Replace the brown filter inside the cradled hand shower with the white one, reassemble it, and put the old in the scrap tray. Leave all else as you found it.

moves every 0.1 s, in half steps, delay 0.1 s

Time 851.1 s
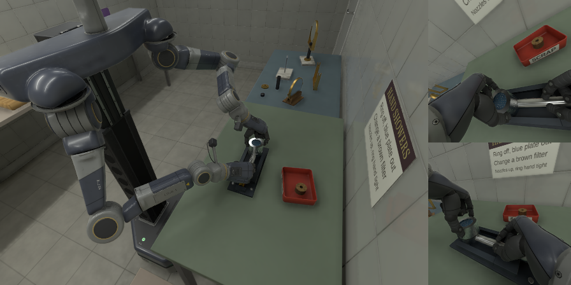C544 R524670388533569564594482472000t517538623i517558625m507544568r490541560l479540555e415643323 L535662412500600500400500509035t516488625i514420625m507456567r490460560l479460554e509609491

L498500498498600500500e476430571
L496500498498594500500t500479497m500500497r500499498l500499498
L496500498498582500500
L498500498498566500500
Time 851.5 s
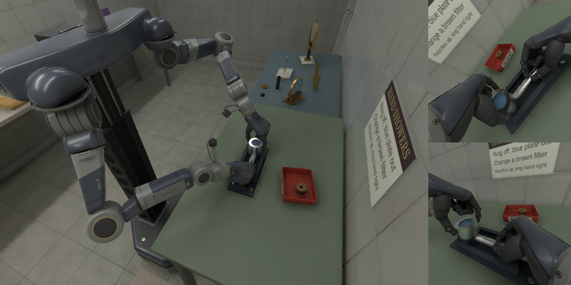C544 R524670388533569564594482472000t517538623i517558625m507544568r490541560l479540555e415643323 L535662412500600501432499573035t515488625i515420625m507456564r490459557l478459552e504593506

L498498498498556500500t501478497m500499499r499499499l500499499
L500498500500552500500
L500500500500554500500e498522502
L498500498500558500500
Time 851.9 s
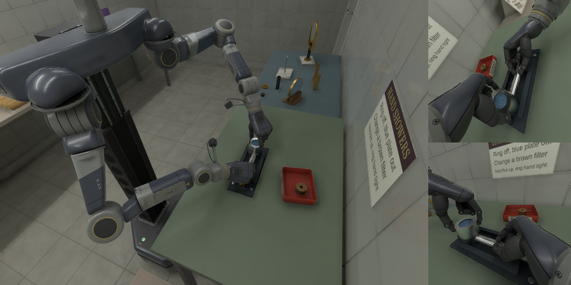C544 R524670388533569564594482472000t517538623i517558625m507544568r490541560l479540555e415643323 L535662412500600501468499595036t516489625i516420625m507455563r490458556l478458551e506581506

L498498500498562500500
L496498498498570500500
L496500498500586500500e523544455
L496500500500598500500
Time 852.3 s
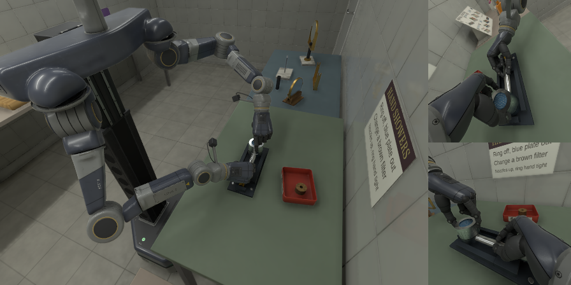C544 R524670388533569564594482472000t517538623i517558625m507544568r490541560l479540555e415643323 L535662412500600500517500599036t516489625i516420625m507455563r490458556l478458551e506593504

L496498500500604500500e544514417
L496498500500606502500
L496500500500606502500e543492395
L496500500500606500500
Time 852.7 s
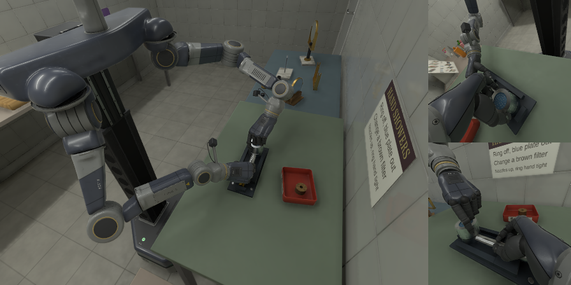C544 R524670388533569564594482472000t517538623i517558625m507544568r490541560l479540555e415643323 L535662412500600499581500559036t516489625i516420625m507455563r490458556l478458551e514596488

L496498500502606500500e527484393
L496498500502600500500
L496498500502584500500e512486422
L496498500502562500500t499485498i501514498
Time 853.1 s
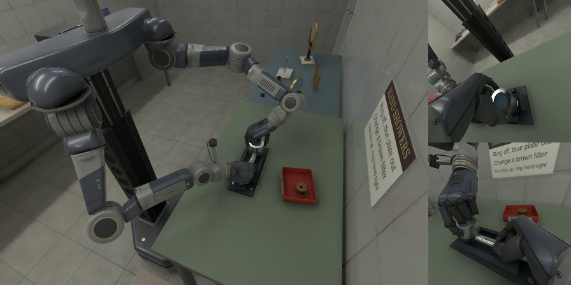C544 R524670388533569564594482472000t517538623i517558625m507544568r490541560l479540555e415643323 L535662412500600499599500488036t517489625i516420625m507455563r490458556l478458551e520593468

L496498500502534500500t499497500i500503500
L496498500502506500500t500501500i500499500
L496498500502472500500t499503500i500498500
L496500500502444500500t499504500i500497500e497510534
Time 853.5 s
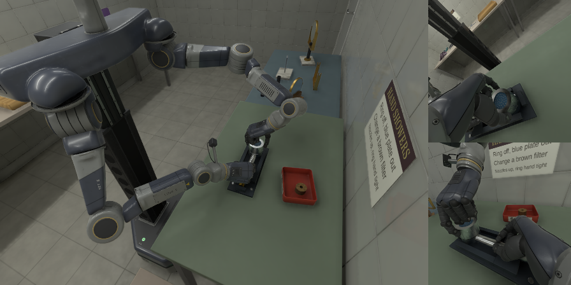C544 R524670388533569564594482472000t517538623i517558625m507544568r490541560l479540555e415643323 L535662412500600499596499472038t517490625i516418625m507455563r490458556l478458551e521591462

L496500502500418500500t500505500i500495500m500500501r500500501l500500501
L496500504500402500500t499504500i499494500m500501505r500500502l500502504e484516586
L498498502500398502500m500501506r500502506l500501503
L498498500500398502500m500500506r500501504l500501504e468518593
